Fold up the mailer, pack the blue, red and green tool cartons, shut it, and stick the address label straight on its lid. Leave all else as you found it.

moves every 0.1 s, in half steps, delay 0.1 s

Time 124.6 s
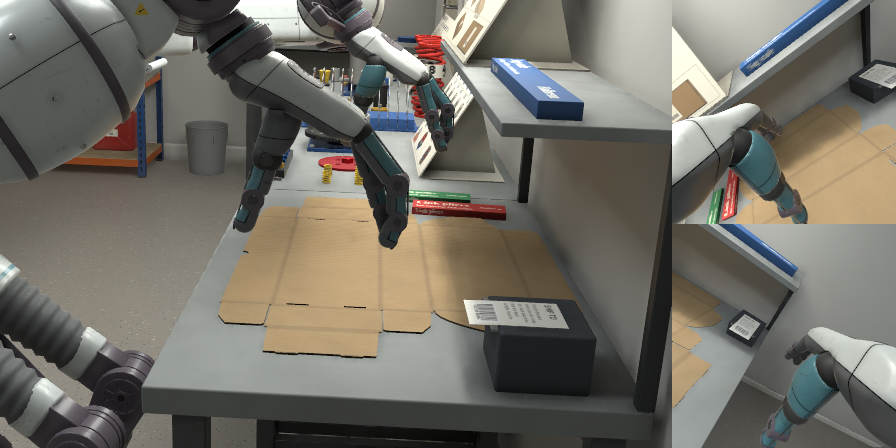C517 R496564463500600501600500492119t521486652i530630654m506630655e378563421 L521568592500600500400500508119t522514652i530370654m506370654e500532708

hold
B497500500
B488499501
B476498502
B464497503
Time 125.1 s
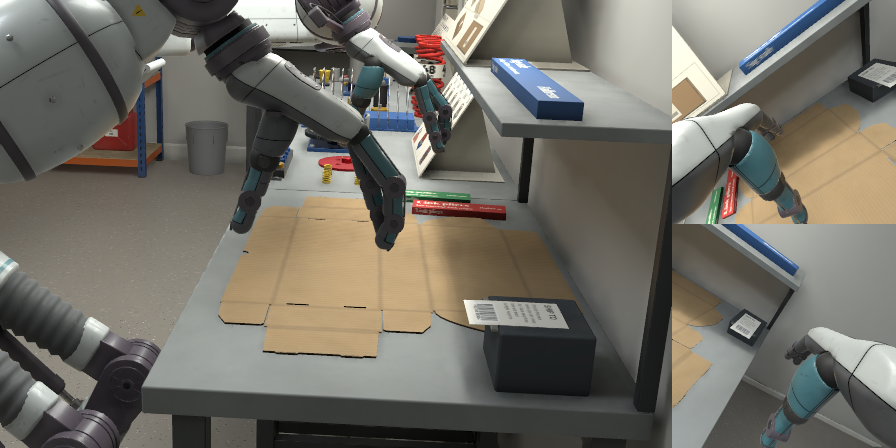C517 R494565464499600501600501492119t521486652i530630654m506630655e377563421 L520569592499600500400499508119t522514652i530370654m506370654e498532708

B453496504
B444495504
B438494505
B435494505
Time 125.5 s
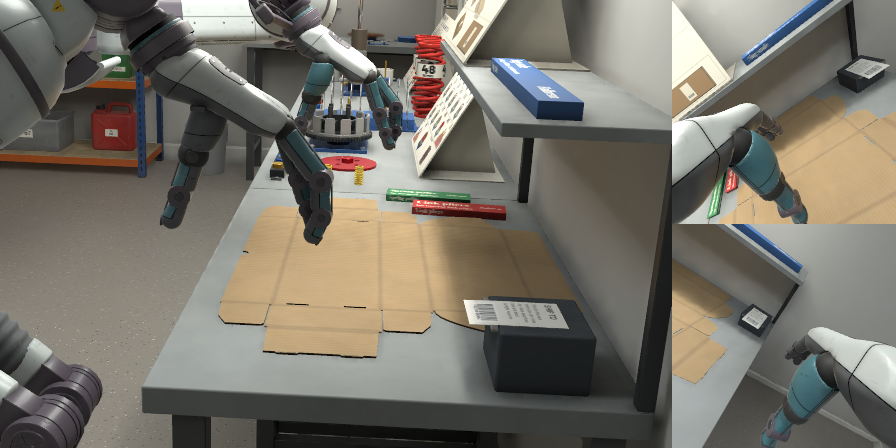C517 R474564465500600501600500493119t521486652i530630654m506630655e360563421 L498568594499600500400499507119t522514652i530370654m506370654e479532709

B433494506
B433494505
B435494505
B441495505
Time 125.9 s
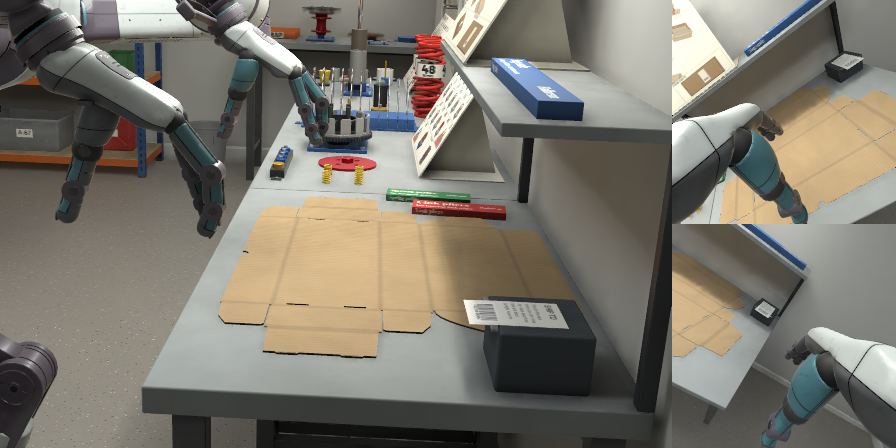C517 R447564466500600501600500495119t521486652i530630654m506630655e335563420 L470568595500600500400500505119t522514652i530370654m506370654e449532711

B448495504
B457496503
B468497502
B480498502
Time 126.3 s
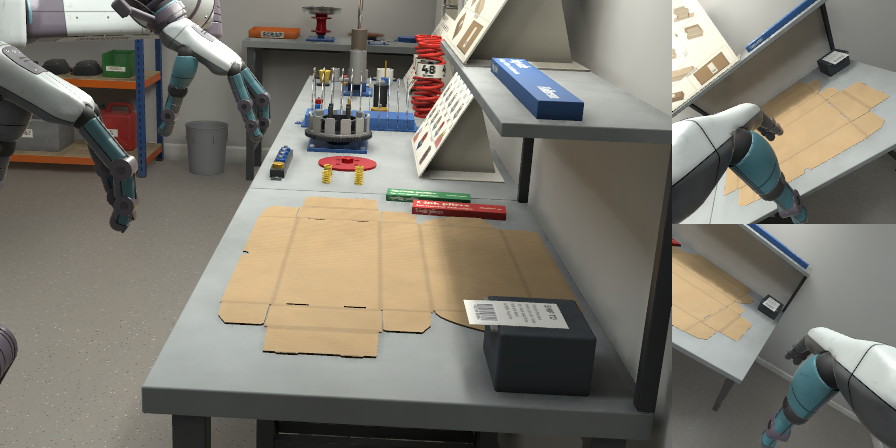C517 R428564466500600501600500496119t521486652i530630654m506630655e314563420 L448568596500600500400500504119t522514652i530370654m506370654e425532711

B491499501
hold
hold
hold
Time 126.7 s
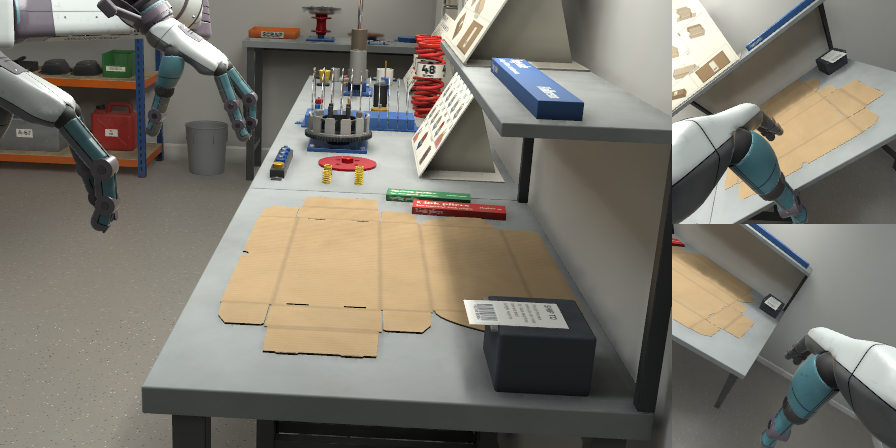C517 R425564466500600501600500496119t521486652i530630654m506630655e309563419 L445568596500600500400500504119t522514652i530370654m506370654e419532711

hold
hold
hold
hold
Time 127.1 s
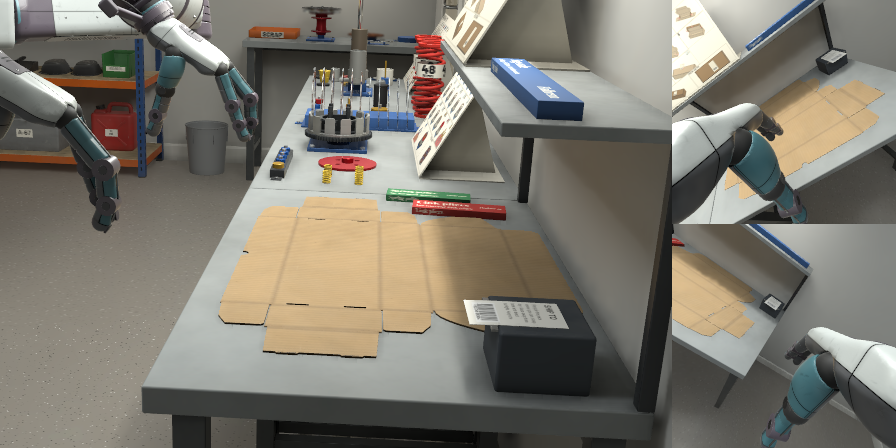C517 R425564466500600501600500496119t521486652i530630654m506630655e310563419 L445568596500600500400500504119t522514652i530370654m506370654e419532711

L500500500
R500490500e503498502 L500490500e503522492
R498474499e505488503 L500474500e504540486
R500458500e506474502 L500460500e501538479
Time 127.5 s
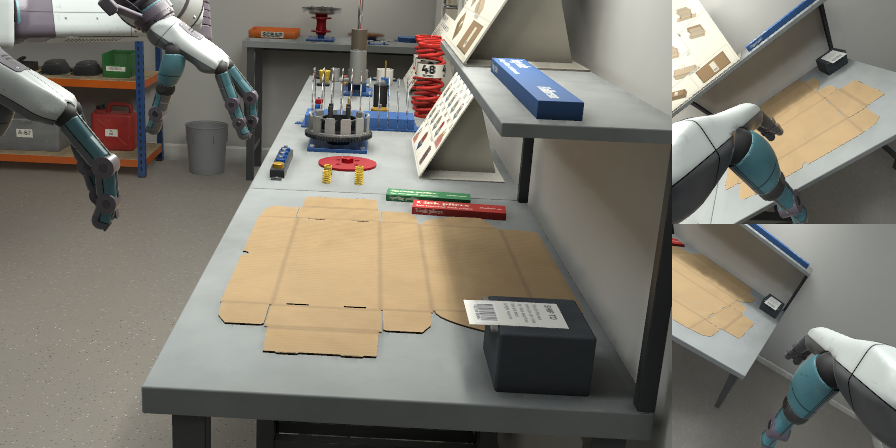C517 R425563466500600501600500496119t521486652i530630654m506630655e310563420 L445566596500600500400500504119t522514652i530370654m506370654e419534711

R499450502e506462502 L498450499e501524477
R500440500e507454500 L500440500501500498500e502514475
R498442499e506452499 L500444500e502506475
R500452500e503458499 L500454500e498500480
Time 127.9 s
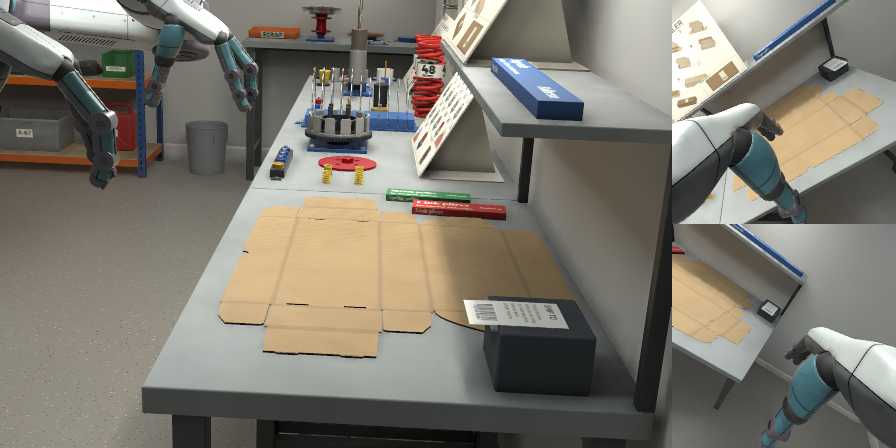C517 R425551466500600501600500496119t521486652i530630654m506630655e312556420 L445555596500600500400500504119t522514652i530370654m506370654e420539706

R502458501e500462500 L500460500e496496483
R502456501e502462501 L500456500e496496481
R500456500e502460501 L501456498500500500500e496502476
R500464500e498466503 L500466500e493508477
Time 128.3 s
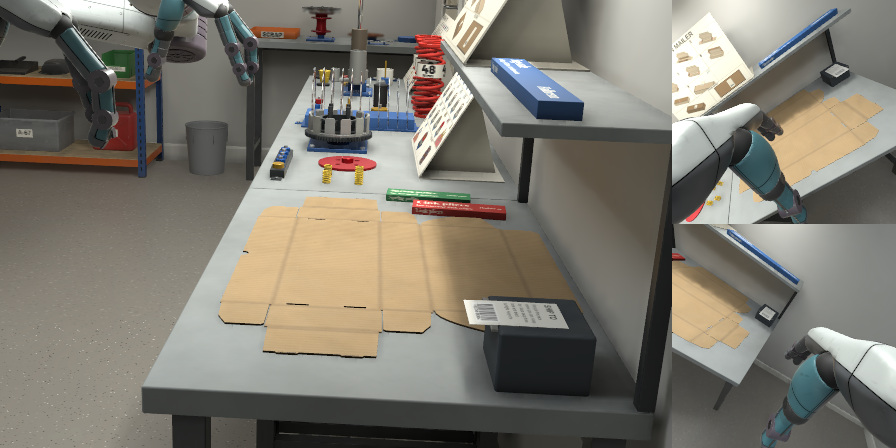C517 R425542467500600501600500496119t521486652i530630654m506630655e312547420 L445545596500600500400500504119t522514652i530370654m506370654e419539702

R500480500e498480503 L500482500e492510483
R501494498e498498503 L500496500
hold
hold
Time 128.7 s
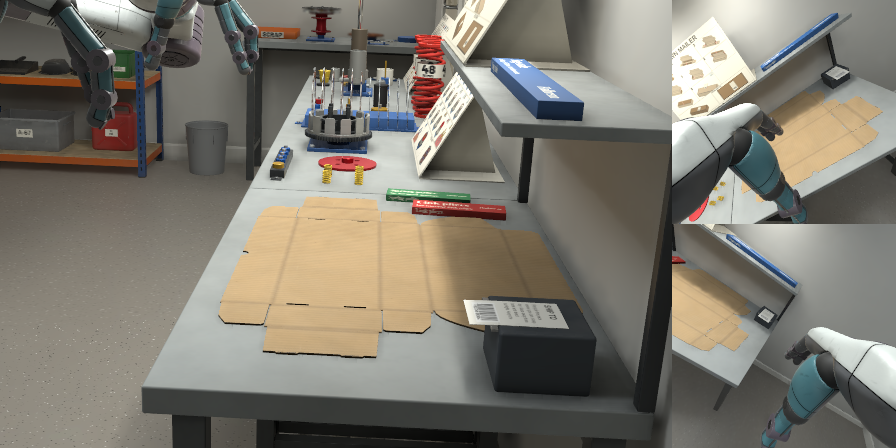C517 R425538467500600501600500496119t521486652i530630654m506630655e312542420 L445542596500600500400500504119t522514652i530370654m506370654e417541699

hold
L500498500
Lt503499501i500498499
Lt533478503i501492497m500492499
Lt566442491i504474486m500476495
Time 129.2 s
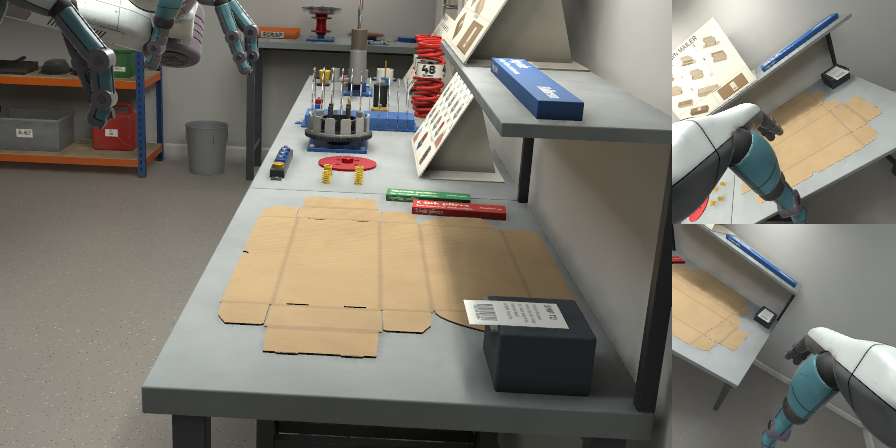C517 R425538466500600501600500496119t521486652i530630654m506630655e312542420 L445542596500600500400500504119t525512653i530369653m506369654e417541699

Lt568409467i506465477m500458485
Lt529395445i506466473m501459480
Lt488416450i504478481m501468478
Lt475452470
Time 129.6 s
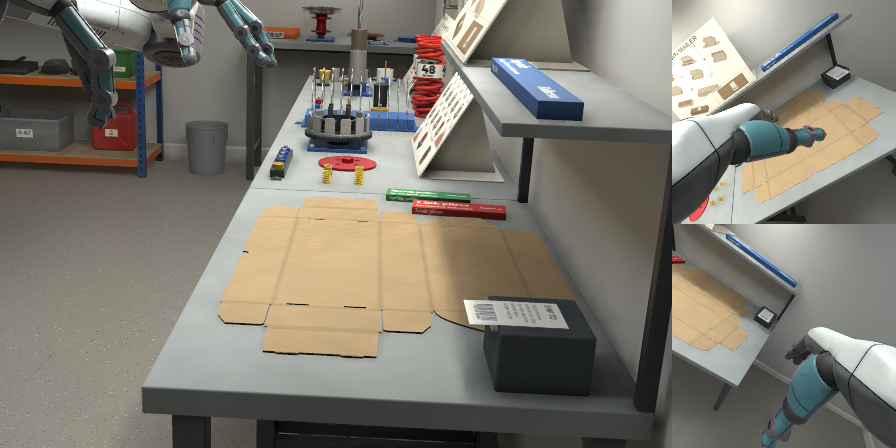C517 R425538466500600501600500496119t521486652i530630654m506630655e312542420 L445542596500600500400500504069t601422623i535337635m506327641e418540699

Lt486482488i501494493m500492492
Lt489494498
Rt503501501i500502499 Lt493497500i501494493m500499499
Rt534522503i501508497m500508499 Lt495498500
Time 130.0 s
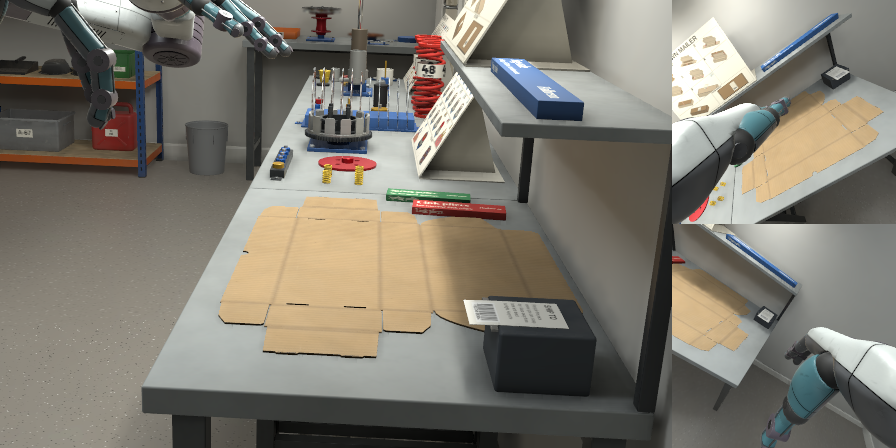C517 R425538466500600501600500496119t521486652i530630654m506630655e312542420 L445542596500600500400500504034t577374592i537329627m507310626e417540699

Rt566558491i504527486m500524495
Rt568591467i506535477m500545483
Rt529606445i506533474m501541480 Li500500499
Rt488584450m501526484
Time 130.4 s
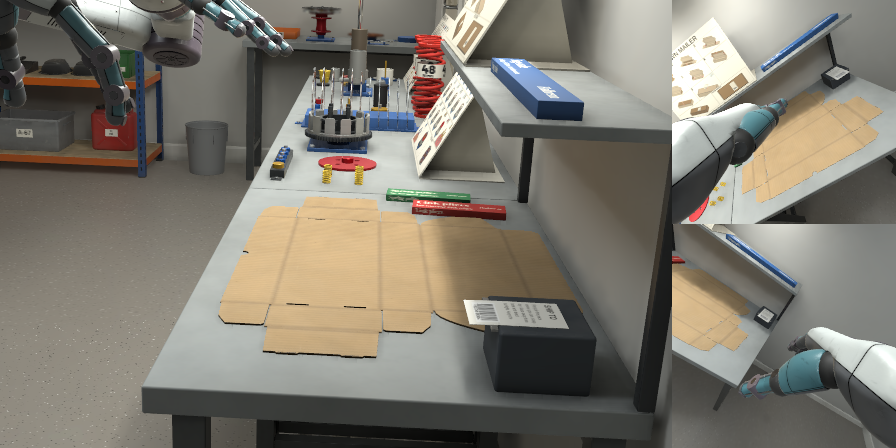C517 R425538466500600501600500496094t589541643i534654641m506658649e312542420 L445542596500600500400500504034t572372592i538325623m507310626e417540699

Rt474547472m500515487 Li500500499
Rt481518491i501506493m500508491 Li500495494
Rt489506498i501505494
R509506508t494503498 L507506507501500503500
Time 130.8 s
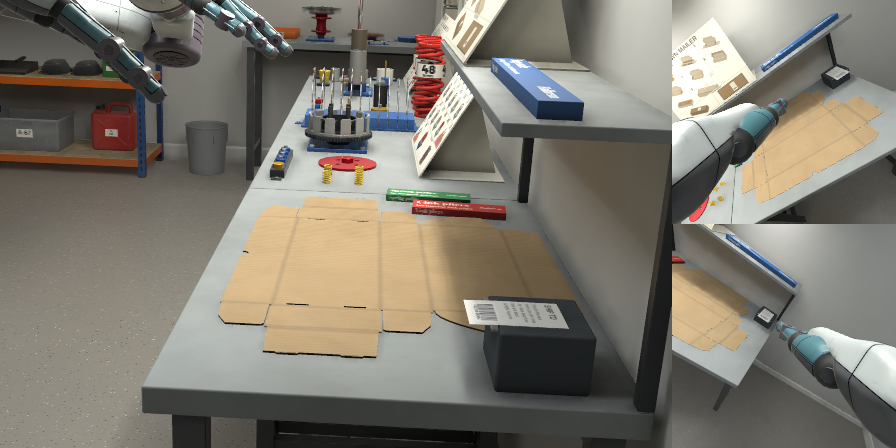C517 R425538466500600501600500496034t578625593i537671627m506688628e312542420 L445542596500600500400500504032t572372592i537328626m507310626e417540699

R533524523500496504500i500505495m500501499 L525522528501504506500e478492543
R554538539497492508500i500506493 L544538547502508508500i500500499e462470575
R559542545497490508500 L551542554500508507500e455454585
R548534536500492504500e522386483 L542534546498506506500i500500499e463470562
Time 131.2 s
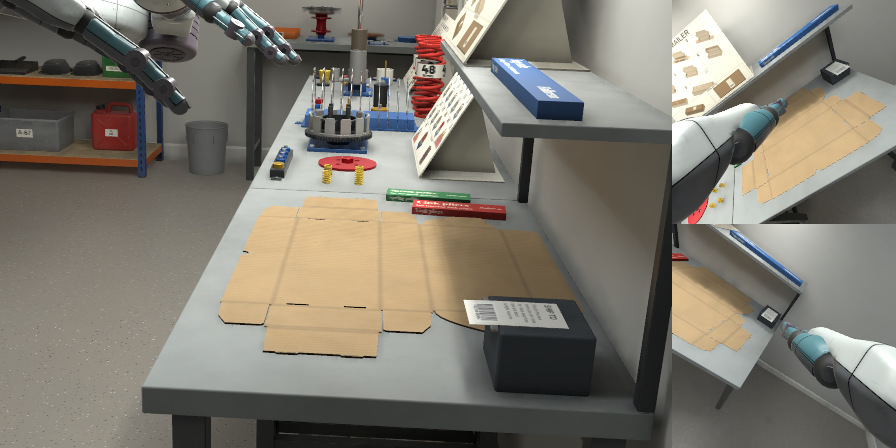C517 R431543470497600500600503499034t572628591i537674624m506690625e315531418 L450546601497600502400496507033t572372592i537326624m507310626e414538706

R533526523501496503500i500500499 L527524532500506504500i501494493e473492539
R527520517502496501500 L521520523i501494492
R527518517502496501500i500500499 L520516520499504502500
R528520520502496501500i501505494 L522518526501504503500
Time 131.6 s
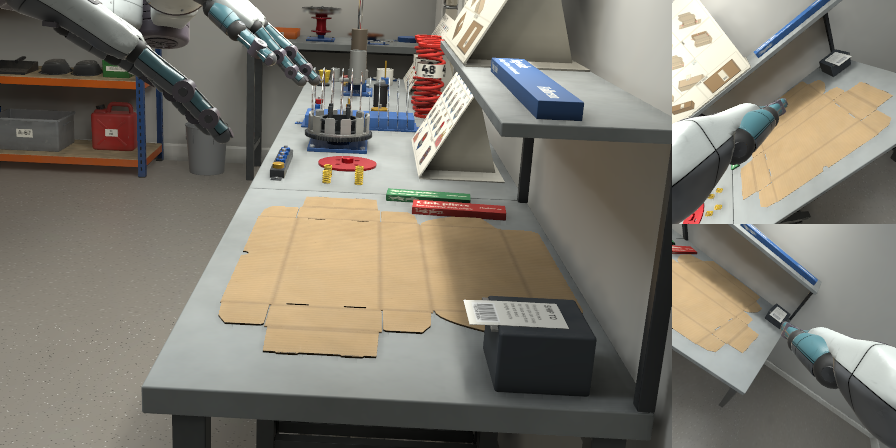C517 R439549476492600498600508504033t572628591i537672626m506690625e320493416 L457552608493600502401492511034t572372592i537326624m507310626e407535716

R528520523502496501500 L522520526501504503500i500500499
R529520521502496501500 L522520521501504503500
R533524523501496503500 L526522526501504503500i501496495
R543532532500494504500i500500499 L534528536500506504500i501494493
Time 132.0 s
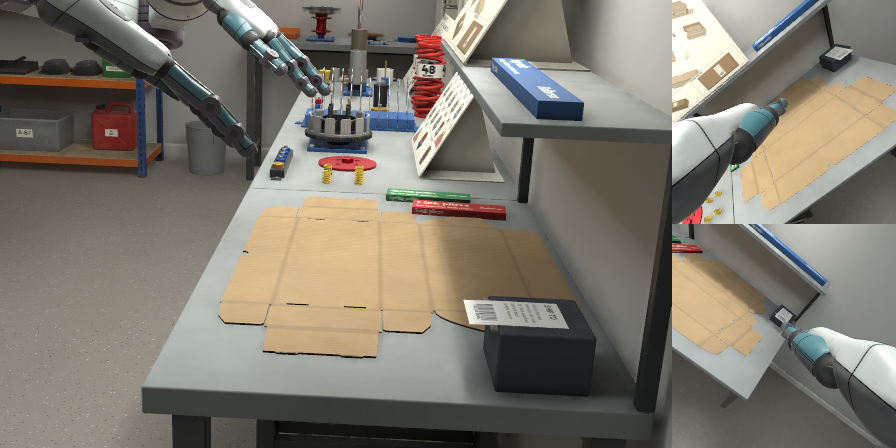C517 R444553480490600498599510506034t572628591i537675623m506690625e326479419 L461556613490599503402490514032t572372592i537329627m507310626e405536719

R552538541501492506500 L542536546500506507500
R559542545501490506500i500500499 L549542550500508507500
R566550549500490507500i501505494 L554548556502508508500i500500499
R574558554499490509500 L562552563502510508500e480518513
